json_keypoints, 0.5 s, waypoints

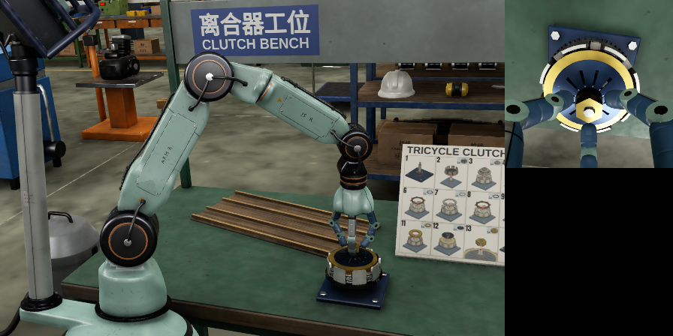R 219 -431 122, 0 1 -100, -38 -92 -1, 37, tips 0 -27 147, 23 14 147, -23 13 147. Base. Camera -990 -679 772, 87 35 -34, 35 -93 -7
{"arm": {"points": [219.1, -432.1, 242.3, 229.7, -404.5, 122.5, 207.9, -457.3, 122.0], "thumb": [0.0, -26.5, 146.7], "index": [23.1, 13.7, 147.1], "middle": [-22.9, 13.2, 146.6]}, "base": [0.0, 0.0, 0.000]}

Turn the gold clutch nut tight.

{"arm": {"points": [218.8, -432.4, 241.8, 200.7, -409.2, 121.9, 236.9, -453.6, 121.6], "thumb": [0.0, -26.6, 146.7], "index": [23.2, 13.4, 146.2], "middle": [-22.9, 13.4, 146.6]}, "base": [0.0, 0.1, 0.000]}
